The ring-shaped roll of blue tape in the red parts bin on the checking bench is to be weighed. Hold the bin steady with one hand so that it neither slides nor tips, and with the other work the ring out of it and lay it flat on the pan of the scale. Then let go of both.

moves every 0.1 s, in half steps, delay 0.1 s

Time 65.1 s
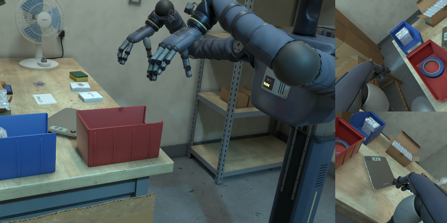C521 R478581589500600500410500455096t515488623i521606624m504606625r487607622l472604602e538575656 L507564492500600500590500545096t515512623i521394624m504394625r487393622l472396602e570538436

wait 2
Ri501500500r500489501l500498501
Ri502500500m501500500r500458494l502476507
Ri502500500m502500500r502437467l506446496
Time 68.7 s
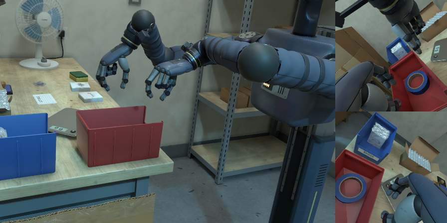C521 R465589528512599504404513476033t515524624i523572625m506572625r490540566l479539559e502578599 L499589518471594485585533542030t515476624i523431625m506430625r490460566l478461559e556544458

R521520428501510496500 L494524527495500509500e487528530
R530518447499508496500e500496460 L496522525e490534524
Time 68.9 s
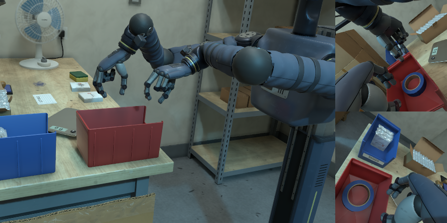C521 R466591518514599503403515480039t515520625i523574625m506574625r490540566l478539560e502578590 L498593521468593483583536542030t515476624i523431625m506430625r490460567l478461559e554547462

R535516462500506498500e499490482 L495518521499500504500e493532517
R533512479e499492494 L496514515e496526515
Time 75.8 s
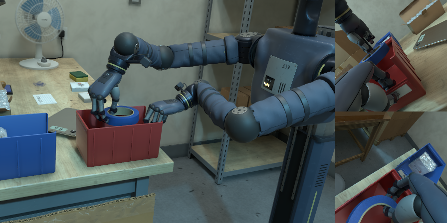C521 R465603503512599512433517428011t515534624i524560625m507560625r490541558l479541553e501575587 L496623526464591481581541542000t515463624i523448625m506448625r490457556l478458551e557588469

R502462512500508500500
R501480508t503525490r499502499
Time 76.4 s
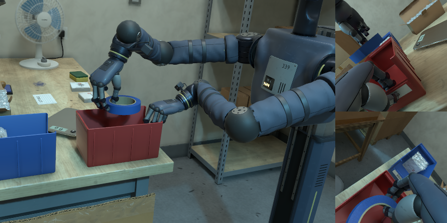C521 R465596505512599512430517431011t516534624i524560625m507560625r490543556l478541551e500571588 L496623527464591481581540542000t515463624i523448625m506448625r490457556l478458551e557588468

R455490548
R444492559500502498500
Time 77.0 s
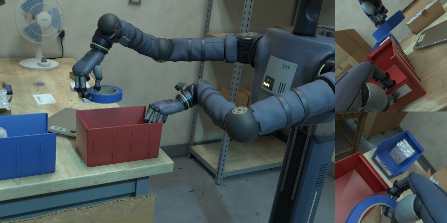C521 R447595524514598513428519433011t516534624i524560625m507560625r490543556l478541551e500569596 L496623527464591481581540542000t515463624i523448625m506448625r490457556l478458551e557588468

R435534565502504500500
R435542561502504500500
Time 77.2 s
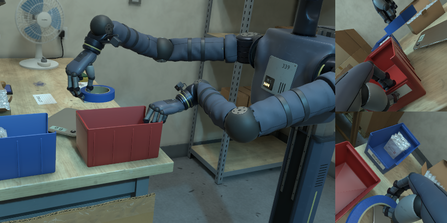C521 R440598531514598512427519434011t516534624i524560625m507560625r490543556l478541551e500569598 L496623527464591481581540542000t515463624i523448625m506448625r490457556l478458551e557588468

R438546558500504500500
R438548558500504500500
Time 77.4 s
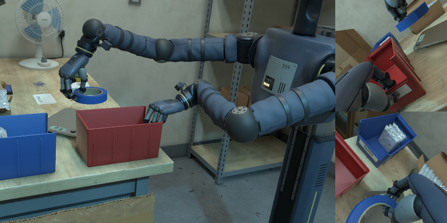C521 R432603538515598513426520436011t516534624i524560625m507560625r490543556l478541551e501570599 L496623527464591481581541542000t515463624i523448625m506448625r490457556l478458551e557588468

R440546556500506500500
R443546551
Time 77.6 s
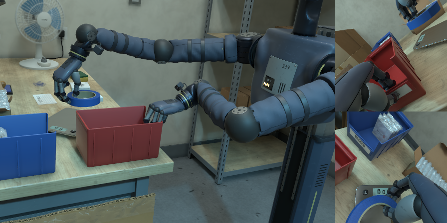C521 R426609545516598512425520437011t516534624i524560625m507560625r490543556l478541551e501571598 L496623527464591481581541542000t515463624i523448625m506448625r490457556l478458551e557588468

R454548544502504502500
R466550532
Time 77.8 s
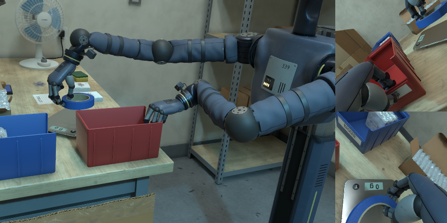C521 R420614550516598512424520438011t516534624i524560625m507560625r490543556l478541551e500571595 L496623527464591481581541542000t515463624i523448625m506448625r490457556l478458551e557588468

R480548517
R493542507
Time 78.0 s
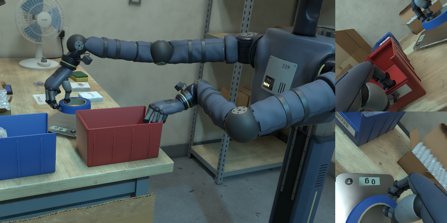C521 R416620553516598512423520439011t516534624i524560625m507560625r490543556l478541551e500571591 L496623527464591481581541542000t515463624i523448625m506448625r490457556l478458551e557588468

R498534500
R500526500
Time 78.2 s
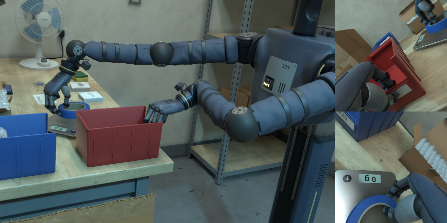C521 R416625554516598513423520439011t516534624i524560625m507560625r490543556l478541551e500572590 L496623527464591481581540542000t515463624i523448625m506448625r490457556l478458551e557588468

R502520498
R502514500
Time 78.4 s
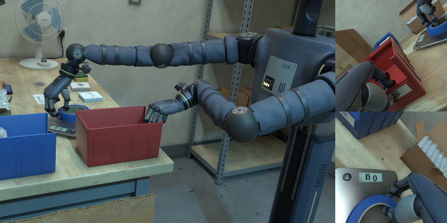C521 R416627554515598513423520439011t516534624i524560625m507560625r490543556l478541551e500573589 L496623527464591481581540542000t515463624i523448625m506448625r490457556l478458551e557588468

R500506500
R500500500
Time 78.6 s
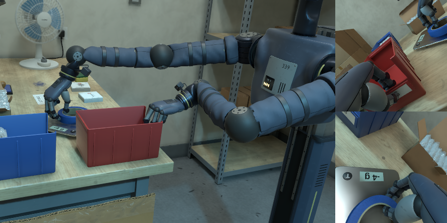C521 R416629554515598512423520439011t516534624i524560625m507560625r490543556l478541551e501574588 L496623527464591481581540542000t515463624i523448625m506448625r490457556l478458551e557588468

hold
hold
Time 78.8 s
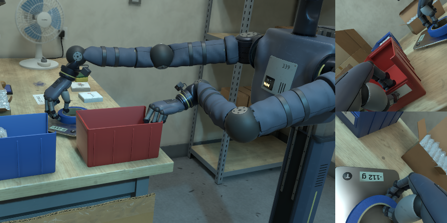C521 R416629554515598512423520439011t516534624i524560625m507560625r490543556l478541551e501574588 L496623527464591481581541542000t515463624i523448625m506448625r490457556l478458551e557588468

Rt501519493i498491497m499490495 Lt501492498i499503499m500504498
Rt500507498i499497499m500497499 Lt500497499i500501499m500501499
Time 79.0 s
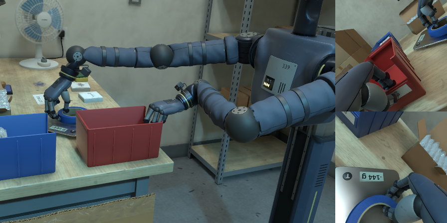C521 R416629554515598513423520439011t516534624i524560625m507560625r490543556l478541551e501574588 L496623527464591481581540542000t515463624i523448626m506448625r490457556l478458551e557588468

Rt500499500i500501500m500501500 Lt500501500i500499500m500499500
Rt500498500i500502500m500502500 Lt500502500i500498500m500498500
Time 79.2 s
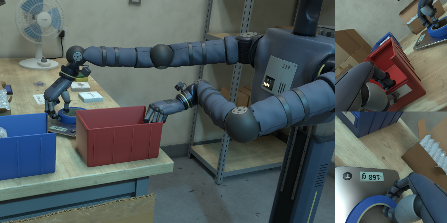C521 R416629554515598513423520439012t516533625i523560625m507560625r490543556l478541551e501574588 L496623527464591481581541542001t515463624i524448625m506447625r490457556l478458551e557588468

Rt500498500i500503500m500503500 Lt500503500i500497500m500497500
Rt500497500i500504500m500504500 Lt500504500i500496500m500496500
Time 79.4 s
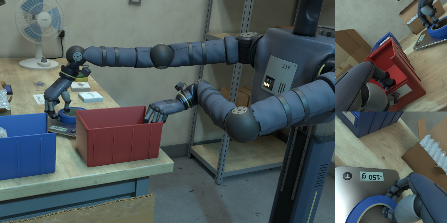C521 R416629554515598513423520439016t516531625i523562625m507562625r490543556l478541551e501574588 L496623527464591481581541542003t515464624i523446626m506446625r490457556l478458551e557588468

Rt500494500i500506500m500505500r500500503l500500503 Lt500505500i500492500m500493500r500502503l500501504
Rt500495500i500504500m500504500r500499504l500499503 Lt500502500m500494500r500501503l500501503
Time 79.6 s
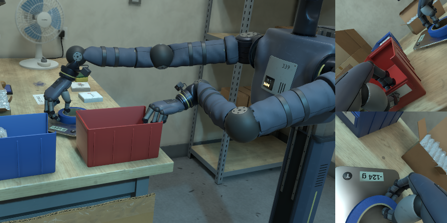C521 R416629554515598513423520439022t516529625i523565625m507565625r490543557l478541552e501574588 L496623527464591481581541542010t515468624i523443625m506442625r490457557l478459551e557588468

Rt499497500r500498507l501498506 Lr500502507l501502506
Rl501499503 Lr500500504l500500503
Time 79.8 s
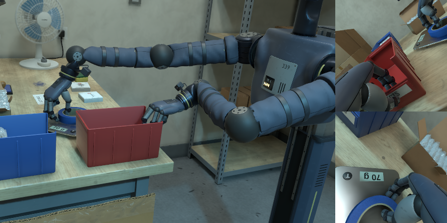C521 R416629554515598513423520439026t516526625i523567625m507567625r490542559l478541554e501574588 L496623527464591481581541542015t515469624i523439625m506439625r490458559l478459554e557588468

R500498500t500497500i500503500m500504500r500500503l500500503 L500496500t500504500i500496500m500496500r500500504l500500503
R500482500t500489500i500512500m500512500r500500502l500500502 L500484500t500512500i500488500m500488500r500500502l500500502
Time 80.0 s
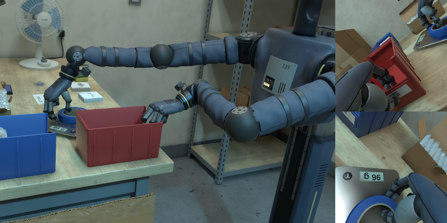C521 R416629554515598513423520439027t515526625i523567625m507568625r490541563l479540557e501574588 L496623527464591481581541542015t515468624i523438625m506438625r490459562l478460556e557588468

R502460500t500484500i500517500m500517500r500500502 L502466500t500517500i500483500m500483500r500500502
R502438500e497474519 L502446500
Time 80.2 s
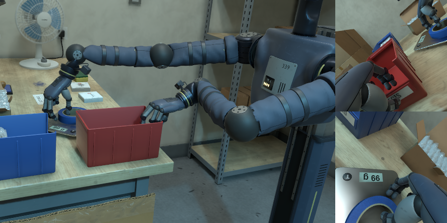C521 R416625554515598513423520439047t515516625i524578625m507578625r490541564l478540558e500572589 L496620527464591481581541542036t515478624i523427626m506427625r490459564l478460558e557586468

R506422501r500500501l501500501e495466523 L504432501r500501501l501500501
R513412504r500499501 L510424502r500501501
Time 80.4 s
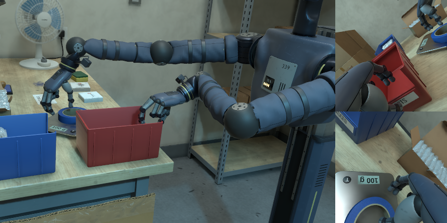C521 R416619554515598513423520439058t515511625i524584625m507584625r490541565l478540558e500571590 L496614526464591481581541542048t515484624i523421625m506422625r490459565l478460558e556585468

R519414503 L518426501m500499500r500501501e487450496
R527430506t500499500 L525438502l500501501e487438492
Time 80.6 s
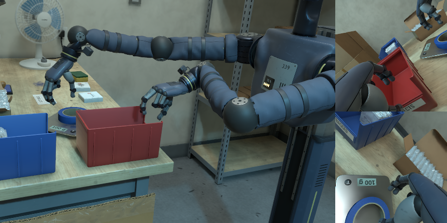C521 R418609554515598513423520439060t515509625i524585625m507585625r490540566l479540559e500567594 L498606527464591481581540542050t515486624i523420625m506421625r490460565l479460559e555581468

R533446507l500499501 L529452502e489442494
R534466509 L529468502e492452499
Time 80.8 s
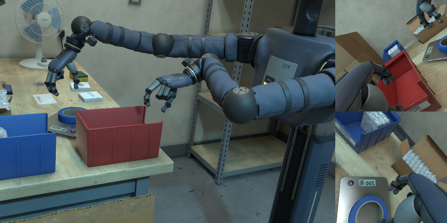C521 R422601555515598513423520439061t515509625i524585625m507585625r490540566l479539559e500565601 L502598527464591481581541542051t515486624i523420625m506420625r490460566l479461559e553572467

R527478506 L525480502e495460495
R517490503 L514490502e497474496
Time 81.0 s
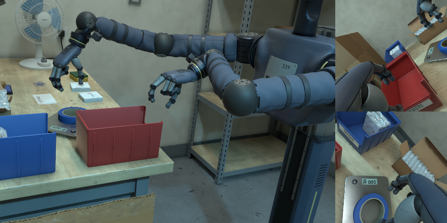C521 R424598556515598513423519439061t515509625i524585625m507585625r490540566l479539560e501565603 L504596527464591481581541542051t515486624i523420625m506420625r490460566l479461560e553569467

Le500494498
hold
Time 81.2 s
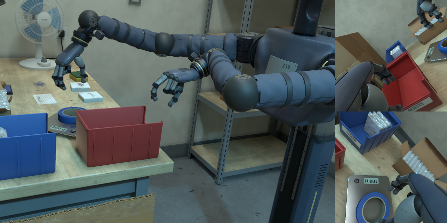C521 R426598556515598513423520439061t515509625i524585625m507585625r490540566l479539560e501565606 L505596527464591481581541542051t515486624i523420625m506420625r490460566l479461560e552566467

hold
hold
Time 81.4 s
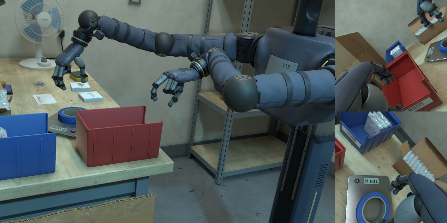C521 R426598556515598513423520439061t515509625i524585625m507585625r490540566l479539560e501565606 L505596527464591481581541542051t515486624i523420625m506420625r490460566l479461560e552566467

hold
hold
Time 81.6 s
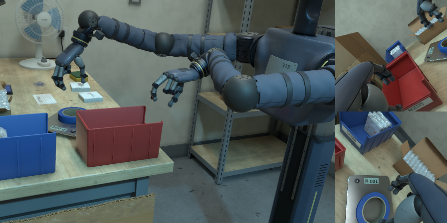C521 R426598556515598513423520439061t515509625i524585625m507585625r490540566l479539560e501565605 L505596527464591481581541542051t515486624i523420625m506420625r490460566l479461560e552566467

hold
hold
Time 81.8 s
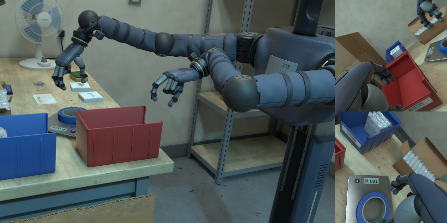C521 R426598556515598513423520439061t515509625i523585625m507585625r490540566l479539560e501565605 L505596527464591481581541542051t515486624i523420625m506420625r490460566l479461560e552566467

hold
hold
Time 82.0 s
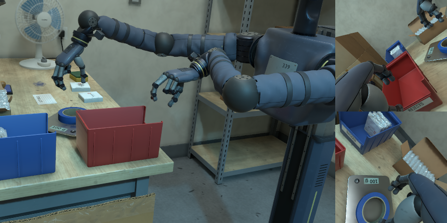C521 R426598556515598513423520439061t515509625i523585625m507585625r490540566l479539560e501565605 L505596527464591481581541542051t515486624i523420625m506420625r490460566l479461560e552566467

hold
hold
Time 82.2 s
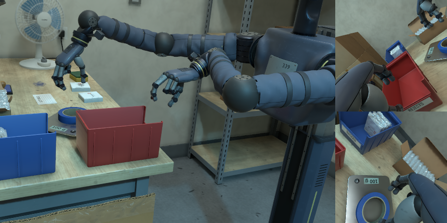C521 R426598556515598513423520439061t515509625i524585625m507585625r490540566l479539560e501565605 L505596527464591481581541542051t515486624i523420625m506420625r490460566l479461560e552566467

done
